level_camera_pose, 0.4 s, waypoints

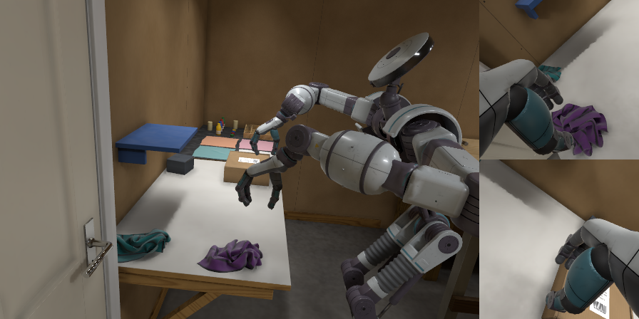R 156 463 1536, 5 100 0, -100 5 7, 55, tips 21 21 153, 30 95 155, 6 96 154. L 96 457 969, 0 100 0, 95 0 -32, 55, tips 21 -21 153, 30 -96 155, 6 -96 155. Base. Camera 1509, 2 32 95, 100 -7 0
R539616634505600500400505507055t500500500i500500500m500500500 L524614492500600500595500468055t500500500i500500500m500500500 B500500500

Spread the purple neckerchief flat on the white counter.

L524614493500600500595500468055 B497555500
